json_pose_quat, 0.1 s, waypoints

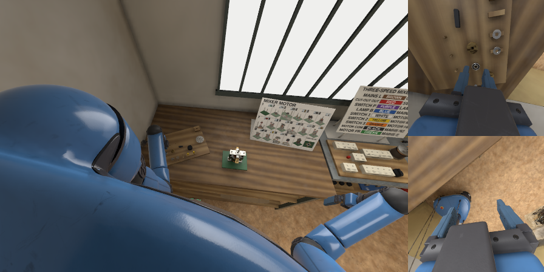R 452 -441 202, 0 0 -100, 0 -100 0, 94. L 333 470 55, 0 0 -100, -88 -48 0, 32. Base. Head 30 58. Camera 90 34 922, 46 27 -85, 50 -87 0
{"right": {"position": [0.452, -0.441, 0.202], "rotation": [0.000, -1.000, 0.000, 0.000], "gripper": 0.094}, "left": {"position": [0.333, 0.470, 0.055], "rotation": [0.001, -0.861, 0.508, -0.001], "gripper": 0.032}, "base": [0.000, 0.000, 0.000], "head": [0.523, 1.012]}

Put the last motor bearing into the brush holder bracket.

{"left": {"position": [0.332, 0.472, 0.030]}, "head": [0.518, 1.011]}
